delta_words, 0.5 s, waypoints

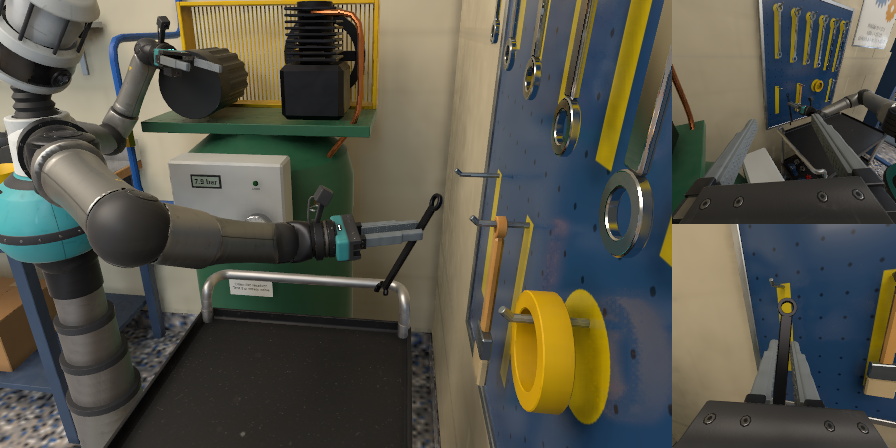R 129 326 716, 99 -3 15, 15 17 -97, 17. L -319 93 1145, 77 12 -63, -62 -12 -78, 80. Camera 1434, 0 40 92, 100 1 0

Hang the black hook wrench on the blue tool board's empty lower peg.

R right 11 up 55 away 35 tipnear 10 cw 16 tipleft 1 close 17 L right 0
